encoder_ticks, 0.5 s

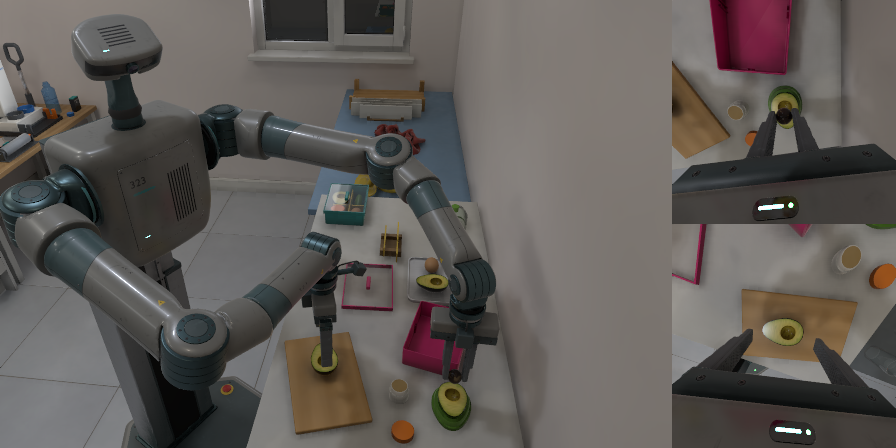R joints 78 4 -94 101 77 -88 53, 483 99 99, 0 -1 -100, 70 -72 0, 114. L joints 91 18 -114 56 -76 71 -28, 773 189 103, -1 -1 -100, 89 46 -1, 29. Torso joints 820. Base. Camera 1018 -550 989, -50 66 -56, 80 59 -2
2932,2094,979,3196,2922,1046,2655,114,3079,2258,757,2681,1188,2857,1729,29,820,0,0,2048

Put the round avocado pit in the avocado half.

2928,2092,976,3193,2915,1051,2654,114,3071,2252,756,2668,1183,2852,1724,25,820,0,0,2048
